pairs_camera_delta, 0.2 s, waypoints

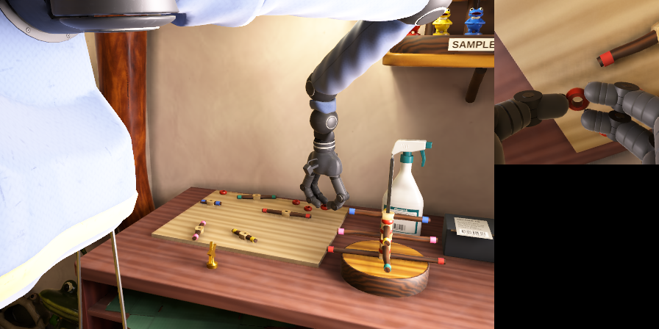R 230 123 1337, 7 93 36, -64 -23 73, 13, tips 0 -19 158, 15 16 160, -15 16 160. Base. Camera 524, 0 -96 -27

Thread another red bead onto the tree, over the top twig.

position x=+5 y=-26 z=-31 rotation rx=-0.3 ry=-2.8 rz=-1.1 grip=-3 thumb thumb_x=+0 thumb_y=+2 thumb_z=-1 index index_x=+0 index_y=-1 index_z=+0 middle middle_x=+0 middle_y=-1 middle_z=+0 | base forward=+0 left=+0 turn_left=+0.0
